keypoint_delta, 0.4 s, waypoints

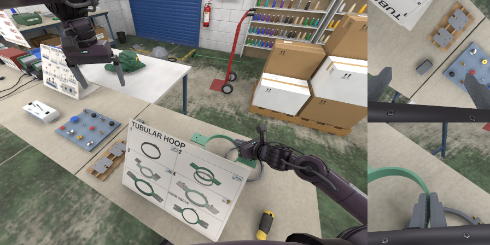R 243 537 382, -30 61 73, 92 0 39, 4. L -265 252 417, 0 100 0, -99 0 -12, 110. Base. Head -7 47. Camera 625, 0 73 69, 100 0 0

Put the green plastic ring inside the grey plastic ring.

R579519452517501507509501501 L500500500 B500500500
